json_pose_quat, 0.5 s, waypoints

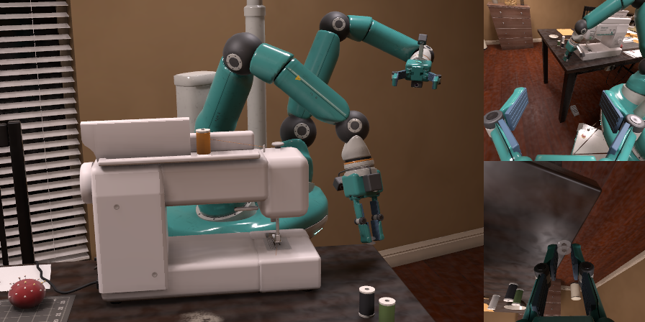R 537 -218 49, 30 -14 -95, 41 91 0, 19. L 372 315 302, 33 -91 -24, -93 -36 7, 96. Camera 1196 -1438 542, -62 75 -23, 77 63 -3
{"right": {"position": [0.537, -0.218, 0.049], "rotation": [0.161, 0.209, 0.964, -0.036], "gripper": 0.019}, "left": {"position": [0.372, 0.315, 0.302], "rotation": [0.371, 0.659, -0.429, 0.493], "gripper": 0.096}}

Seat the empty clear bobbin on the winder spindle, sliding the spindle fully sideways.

{"right": {"position": [0.431, -0.304, 0.174], "rotation": [0.161, 0.226, 0.960, -0.038], "gripper": 0.013}}
